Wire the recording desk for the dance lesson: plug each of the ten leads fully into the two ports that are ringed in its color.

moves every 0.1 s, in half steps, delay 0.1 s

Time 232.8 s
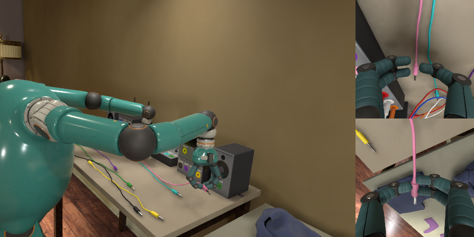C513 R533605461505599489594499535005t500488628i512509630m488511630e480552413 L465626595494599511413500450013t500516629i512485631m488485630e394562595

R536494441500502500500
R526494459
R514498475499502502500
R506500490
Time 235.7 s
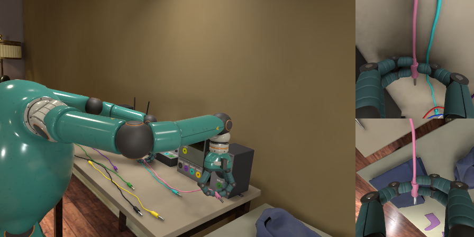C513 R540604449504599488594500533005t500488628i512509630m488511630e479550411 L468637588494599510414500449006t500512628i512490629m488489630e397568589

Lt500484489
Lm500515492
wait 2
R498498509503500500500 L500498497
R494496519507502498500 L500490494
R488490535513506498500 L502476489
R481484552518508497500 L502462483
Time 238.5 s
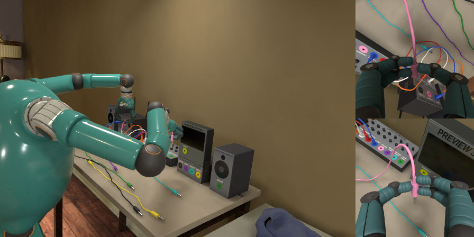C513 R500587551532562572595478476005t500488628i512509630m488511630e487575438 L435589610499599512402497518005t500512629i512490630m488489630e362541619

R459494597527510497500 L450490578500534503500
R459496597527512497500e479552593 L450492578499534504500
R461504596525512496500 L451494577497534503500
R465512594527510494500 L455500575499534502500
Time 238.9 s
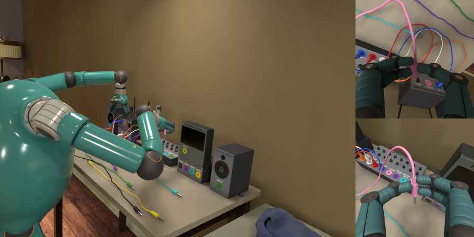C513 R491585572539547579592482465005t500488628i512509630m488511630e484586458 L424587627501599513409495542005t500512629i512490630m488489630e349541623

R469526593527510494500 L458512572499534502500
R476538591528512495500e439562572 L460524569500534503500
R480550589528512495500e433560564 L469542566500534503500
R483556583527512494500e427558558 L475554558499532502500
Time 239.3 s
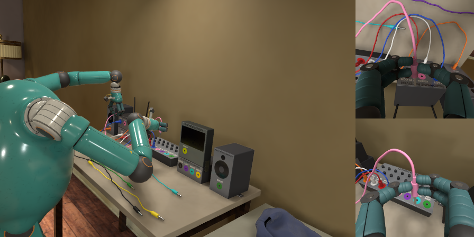C513 R484590593547530583588487455005t500488628i512509630m488511630e474599476 L415589643503599512423495563005t500512629i512490630m488489630e339542624

R487562572522510496500e427550550 L485558551499526502500
R492560560518508497500e435538541 L493556542500518500500
R498550541513504498500e448526529 L500548527500512500500
R502544525507502498500e456524517 L504540517502506501500
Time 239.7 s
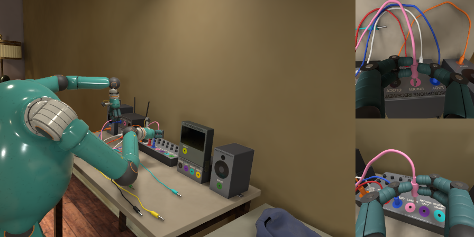C513 R481600608553516583585492447005t500488628i512509630m488511630e459609487 L411599653504599511435494576005t500512629i512490630m488489630e337547625

R505528512504502498500e466520508 L506524511
R503520505e478514504 L505516504500502500500
R503508500e490508499 L502508501
hold
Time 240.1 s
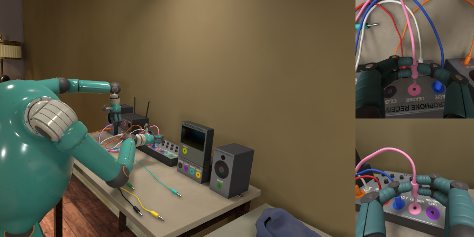C513 R481608613555511583584494446005t500488628i512509630m488511630e451613490 L412607657504599512439493579005t500512629i512490630m488489630e339550625

hold
R500500500
hold
R500504500500500503500 L503498503501500498500
R500508500 L507498504503500497500
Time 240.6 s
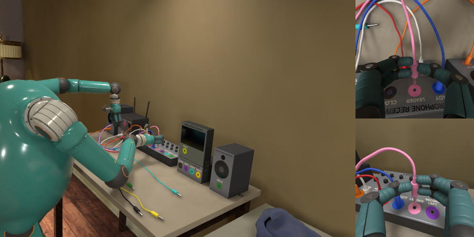C513 R482609613555511583584494445005t500488628i512509630m488511630e451614490 L412607657504599511439494579005t500512629i512490630m488489630e339550625

R500514500500500503500 L512498508503500497500
R500518500500500503500 L515498510
R500520500 L515498510501502498500
R501522498 L514500512
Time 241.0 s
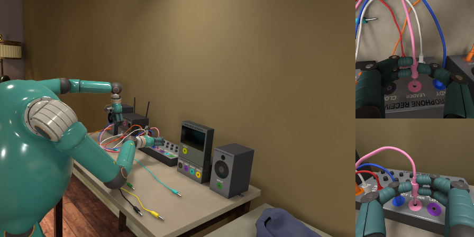C513 R481612613555512583584496446005t500488628i512509630m488511630e450615490 L415607659506599513439493579005t500512629i512490630m488489630e340550625

R501522498 L515500513
R500522500 L517500515
R500524500e479512500 L517500515
R500528500499500501500e473516500 L518498516
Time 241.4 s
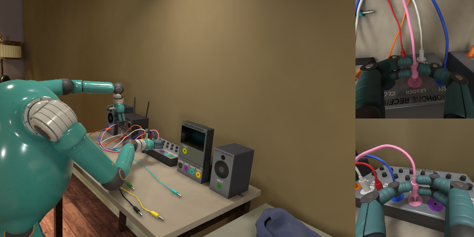C513 R482615613554512583584496446005t500488628i512509629m488511630e448616490 L417607661506599513440493579005t500512629i512490630m488489630e344551624

R500528500e474514499 L519498517
R501534499e477514499 L521500519
R500534500e477514499 L521498519
R500530500e479512500 L518498516
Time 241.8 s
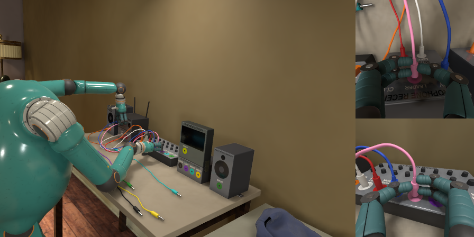C513 R481618613554511583584496446005t500488629i512509630m488511630e443618490 L420607663506599513440493579005t500512629i512489630m488489630e349551623

Re486508498
L510498509
R500512500 L506498505
R500504500 L501498501
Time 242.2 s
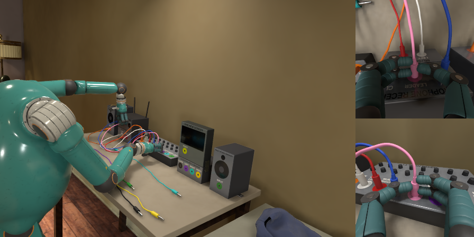C513 R481619613554511583584496446005t500488629i512510630m488512631e441619490 L421607664506599513440493579005t500512629i512489630m488489630e351552623

R500502500
L502498501
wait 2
Rt500515490i500487493m500486492 Lt500485490m500514493
Rt500508495i500494497m500492496 Lt500492495i500506496m500507496
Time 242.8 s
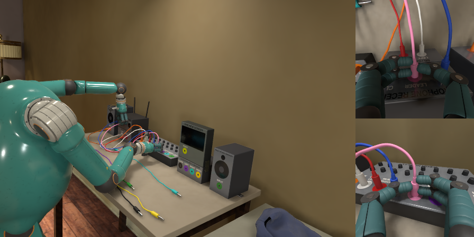C513 R481619613554512583584496446005t500488629i512510630m488511631e441619490 L421607664506599513440493579005t500512629i512490630m488489630e349552623

Rt500499500i500502500m500500499 Lt500501499i500498499m500499499
Rt500496501i500505501m500503500 Lt500504500i500496500m500496500
Rt500496501i500506500m500504500 Lt500505501i500496501
Rt500496501i500505500 Li500496501m500497500
Rt500498500i500502500 Li500498501m500499501
Lt500500499m500500501
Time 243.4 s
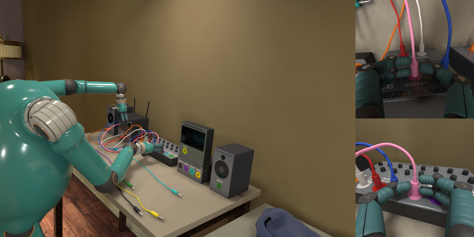C513 R481620613554512583584496446014t500484630i512515630m488515631e441619490 L421607664507599513440493579014t500516630i512485630m488485630e349551623

R500498497t500501500i500499500m500499500 L498498499t500499500i500501500m500501500
R497498492m500499500 L498492499
R487496481 L497482497498498499500
R477490469497498500500 L492472491498496499500
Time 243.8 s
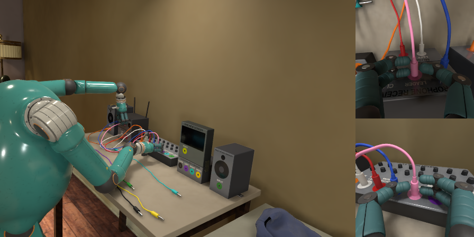C513 R481619612554512583584496446014t500484630i512515631m488515631e441620489 L421606664507599513440493579014t500516629i512485631m488485631e349551623

R468476458490494499500 L480464483500492500500
R459464450483490501500e543498458 L468464472500486500500
R453456445475488502500e556486461 L457472467500478500500
R453454445470484500500e561476471 L448484468500472500500
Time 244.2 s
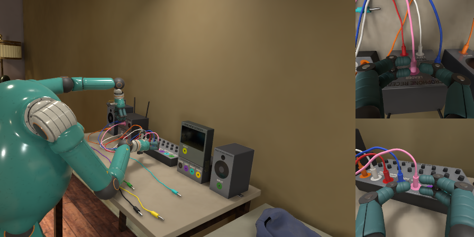C513 R475614604551518584586493449014t500484630i512515630m488515631e445622481 L417599660507599513435494576013t500516630i512485631m488485631e344548624

R460458446467482501500e562468478 L447494475500470500500
R472470444466482502500 L452504485498468499500
R482482442465482501500 L454510492499466499500
R492492442465482501500 L456510493500466500500
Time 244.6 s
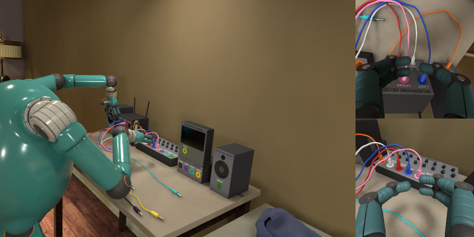C513 R466607593542535584591484461014t500484630i512515630m488515631e458616476 L407597655504599514422494562013t500516630i512485631m488485631e332545625

R499496443467482501500 L456510493500466500500
R502498443467482501500e550456477 L456510493498466499500
R499500443465482501500 L454510494500468497500
R499500443465482501500 L454510494501468498500
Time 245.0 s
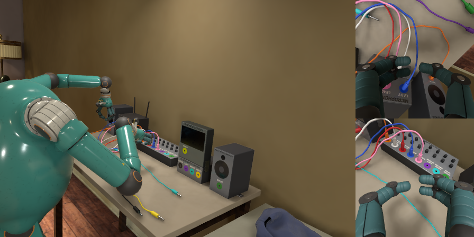C513 R464606579530557576595476481014t500484630i512515630m488515631e468608471 L396599654501599514407496537013t500516630i512485631m488485631e323545624

R499500443466482502500 L454512494500466500500
R499500443466482502500 L456510493498466499500
R498498445466482502500 L456508493498468499500
R498500445466482499500 L456510493500468500500
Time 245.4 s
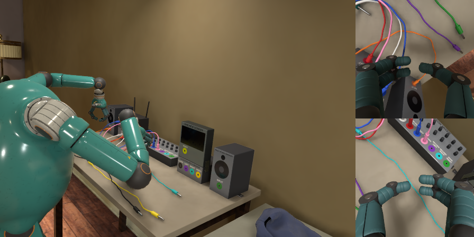C513 R464607566520575563596474500014t500484630i512515630m488515631e475600467 L387601652499599514401497513013t500516630i512485631m488485631e315544623

R498500445466482499500 L456510493500466500500
R498500445466482502500e532448491 L456510493501466498500
R498500445466482502500e540428485 L454510494501466498500
R498500445466484499500e539420483 L454510494498468499500
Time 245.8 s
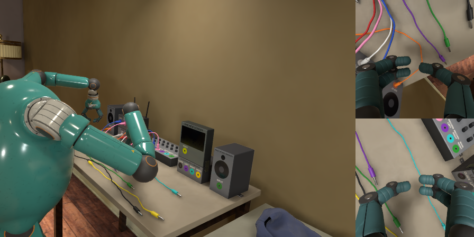C513 R463607553513588545595476520014t500484630i512515630m488515631e481591466 L377604651497599513401498488013t500516630i512485631m488485631e307542620

R498502445466484499500e532422485 L456510493498468499500
R498502445466482502500e526424488 L456510493500466500500
R498508445466482502500e522430487 L456516493500466500500
R498518442469484502500e515442486 L454524494500468497500
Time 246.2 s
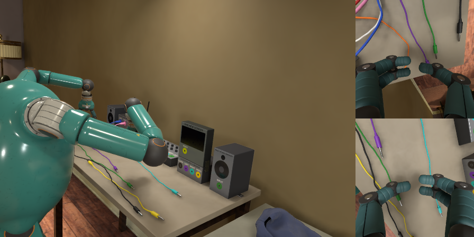C513 R463607541509597523591483537014t500484630i512515630m488515631e488574462 L367606650494599512407499464013t500516630i512485631m488485631e300539617

R498534442470486500500e506474484 L451538492500472497500
R498554439472486502500e502492480 L448556492500474500500
R496564441476486500500e503496476 L451562492500476500500
R498566445480488501500e501506477 L456562493500480500500
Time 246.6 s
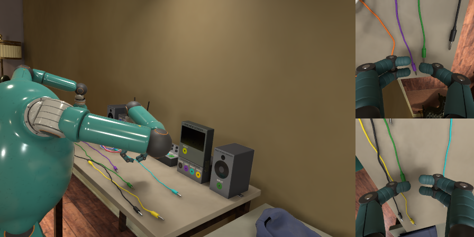C513 R462613529507600504587492548014t500484630i512515630m488515631e490567459 L358612648493599510416500446013t500516630i512485631m488485631e294537614

R497556458486492501500e497516482 L464552495500484500500
R498538472490496499500 L477534496498490499500
R499518486494498500500 L487518497500494500500
R500508494 L496508499500498500500
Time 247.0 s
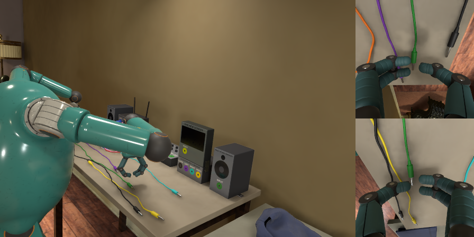C513 R462626518507599491583499556014t500484630i512515630m488515631e490569455 L349625647492599508425500434013t500516630i512485631m488485631e291538612

hold
hold
hold
R497506503500498500500 L500506503500502500500
R492512506 L502514504500504500500
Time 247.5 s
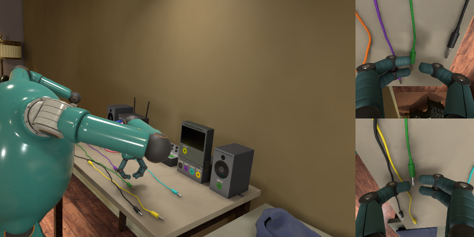C513 R462627517507599490583500556014t500484630i512515630m488515631e490569454 L348626647492599508425500434013t500516630i512485631m488485631e291538612

R488522511500496500500 L503526505502506501500
R485530514498496499500 L505534507502508501500
R488534508498496499500 L503536505
R493530505 L500532503
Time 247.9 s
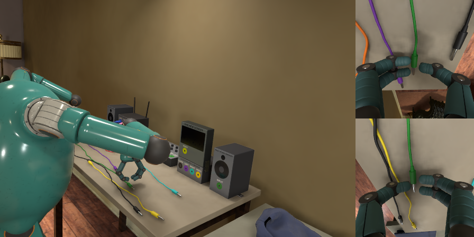C513 R460632519507599490581500558014t500484630i512515630m488515631e489572457 L349631648492599509422500437013t500516630i512485631m488485631e292541614

R499526502 L500526500
R500520500 L500518500
R500512500 L500512500
R500508500
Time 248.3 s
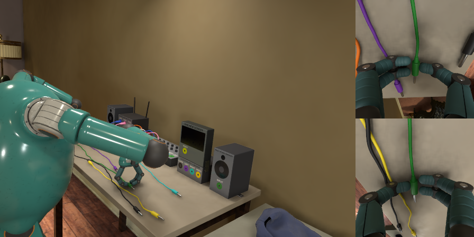C513 R459637519508599490581500559014t500484630i512515630m488515631e488576458 L349637648492599509422500437013t500516630i512485631m488485631e293544615

L500506500
L500506500500502500500
Li500499501
Ri500501502
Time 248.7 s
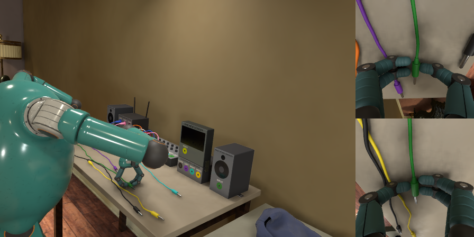C513 R459638519508599490581500559013t500484629i512514629m488515631e488576458 L349637649492599510422500438013t500516629i512486630m488485631e293544615

Rt500503500i500497502m500496500 Lt500501500i500503501m500504500
R498502499500500500500t500504500i500496501m500495500 Li500504501m500505500
Rt500504500m500495500 Lm500505500
R498504499t500499500i500496501m500500499 Li500504501m500505500
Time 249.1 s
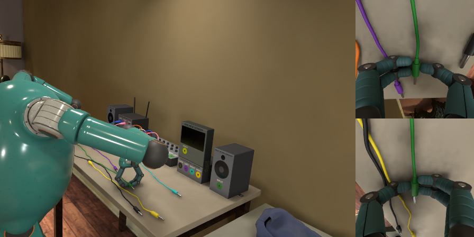C513 R459638520508599490581499559009t500486630i512512630m488513631e488576458 L349637649492599510422500438011t500517629i512488630m488489631e293544615

Rt500505496i500496498m500494496 Li500504501m500501500
Rt500512492i500492495m500489493 Li500504501
Rt500518488i500488493m500485491 Li500504501
Rt500516489m500486492 Lt500493497i500503498m500506497
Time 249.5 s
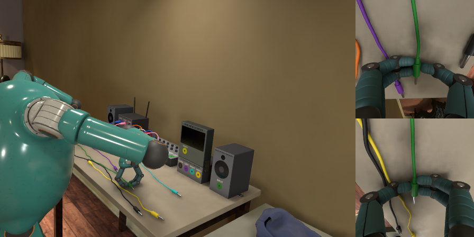C513 R459638520508599490581499559007t500487629i512511629m488511630e488576458 L349637649492599510422500438010t500517629i512491630m488490631e293544615

Rt500516490i500488494 Lt500486493i500508495m500511494
Lt500481489i500512492m500515491
hold
Ri500487493m500485492 Li500513492m500515491
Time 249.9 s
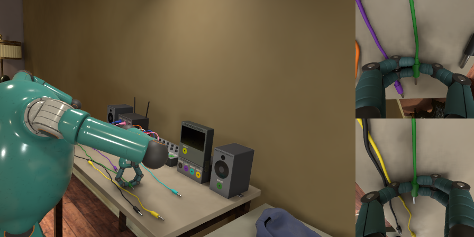C513 R459638519508599490581499559006t500488628i512511629m488511630e488576458 L349637649492599510422500438006t500515628i512492629m488491630e293544615

hold
Li500514492
hold
L500502497
R499496502 L501498496
R496490505 L504490495
R494476510 L511474491
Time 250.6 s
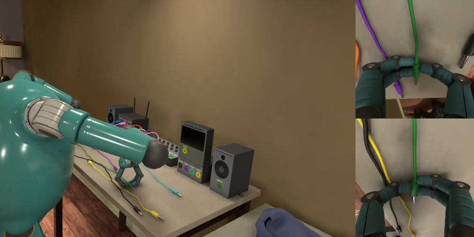C513 R459638520508599490581500559006t500488628i512511629m488511630e488576458 L349637648492599510422500438006t500515629i512492630m488491630e293544615

R494462513500498500500 L516458485500498497500
R498448514500494500500 L528446480498496493500
R505440512497488500500 L540440476498494490500
R517434507496482502500e512436511 L556436472496490483500
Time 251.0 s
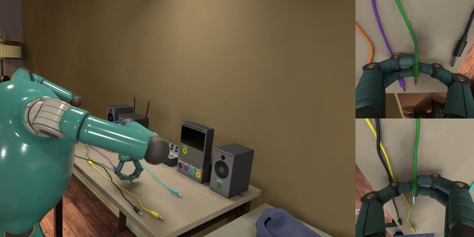C513 R458630522508599490580499560006t500488628i512511629m488511630e489573461 L353629645495599509423502437006t500515629i512492630m488491631e292540614

R531434501494476500500e514424499 L565438472496486478500
R544430496494472500500 L573438471494484473500
R548432491493468502500e507436483 L580440469493484472500
R552430490490466502500e504428480 L583438469494482471500
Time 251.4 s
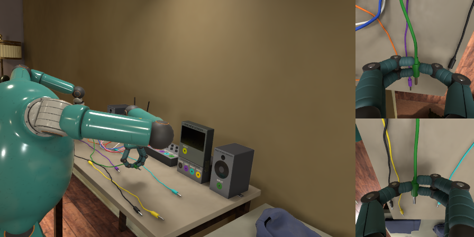C513 R464616523509599489568502573006t500488628i512511629m488511630e491559462 L367615639509599506430511430006t500515629i512492630m488491631e292537613

R552430490490466502500e500436482 L583440469494482471500
R552432490492468501500e497438479 L582442471492482469500
R552440490493466502500e496444480 L583446469492484469500
R557446489493466502500 L584450468495484469500e519496509
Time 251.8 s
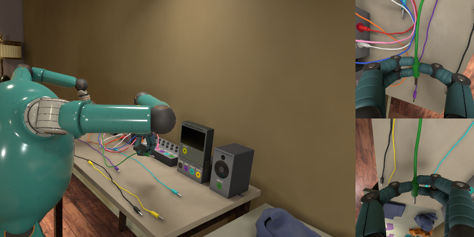C513 R474602521511598486551507586006t500488628i512511629m488511630e491545457 L383603633527596504441520422006t500515629i512492630m488491631e295536614

R559458488492466501500e496466483 L586458466494482471500i500514490m500515491
R564470487492466501500e495466482 L590468465494482471500
R566478489493466502500e495476482 L594478463495484469500
R567488487493466502500 L597488460494484471500
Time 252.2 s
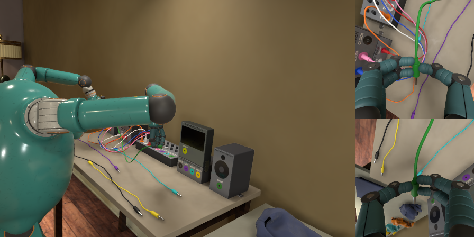C513 R488591518515598483525513596006t500488628i512511629m488511630e490536453 L404591625550587505459528413006t500515629i512492630m488492631e300537617

R569490486492466501500 L598490458494482471500
R569490486492466501500 L598492458495482472500
R570492487493466499500 L599494457494484471500
R569492486494466500500 L599494457494484471500
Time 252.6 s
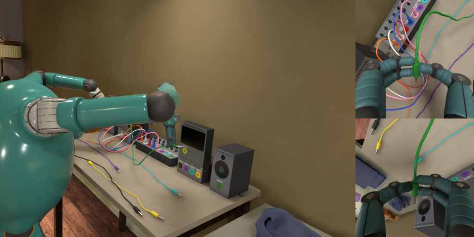C513 R503588515518597482500518598006t500488628i512511629m488511630e490536450 L425589616566575508476531408006t500515629i512492630m488492631e313544622

R570492484493466502500 L599494460495482469500
R570492484492466501500 L599492460495482469500
R567496487492466501500 L599492457494482471500e593564497
R562508488493468502500 L599490457494482471500e598564488
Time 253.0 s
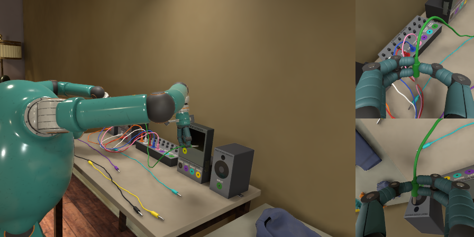C513 R518586512521596482476523594006t500488628i512511629m488511630e490536449 L447587606579560513494529405006t500515629i512492630m488492631e330556625

R557524486494470500500 L599492457494482471500e598568477
R549544487494470500500 L598500458494482471500e597576466
R542560489494472500500 L598504461495482469500e592578456
R533580489494476500500 L594520466495482469500e583584445
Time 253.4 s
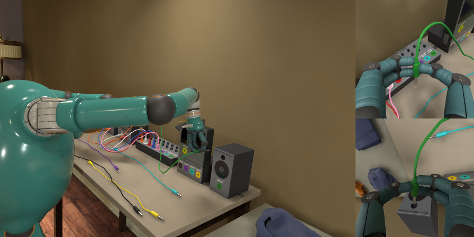C513 R531591509525595483455527585006t500488628i512511629m488511630e490538449 L469585597587544521512524404006t500515629i512492630m488492631e352571620

R531588490496478499500 L593530470495482469500e577586434
R528592490496478499500 L591544476494482468500e567586423
R526592491496480502500 L586554478495484469500e558594407
R524582497497484500500 L576558484496486475500e544596395
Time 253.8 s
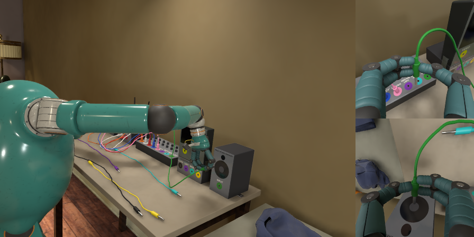C513 R538609507527595483441530575006t500488628i512511629m488511630e491546448 L489591591591525531529515405006t500515629i512492630m488492631e369588606

R521572500497486500500 L562558490497488479500e532586395
R517558505 L542554497499492486500i500515489m500514492e520566411
R514544505500496500500 L526544501499494492500e510544434
R509526505 L514530505e503526457
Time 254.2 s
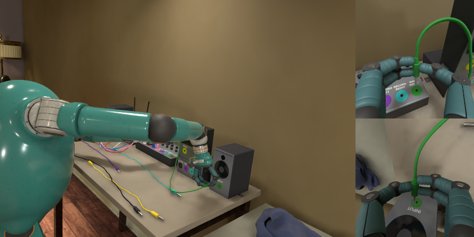C513 R543625507528595484434531568006t500488628i512511629m488511630e492553451 L503603588591513538538507408006t500515629i512492630m488492631e377605585

R504516504 L506520502e500516476
L500510503e498508490
hold
hold
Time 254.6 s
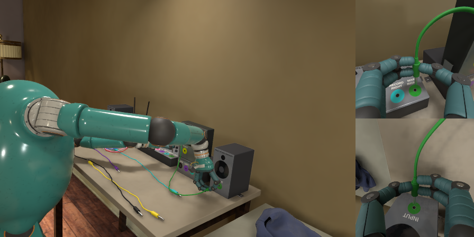C513 R544629508528595484433531567006t500488628i512511629m488511630e492555453 L505607588591511540539506408006t500515629i512492630m488492631e378609579

hold
hold
hold
hold
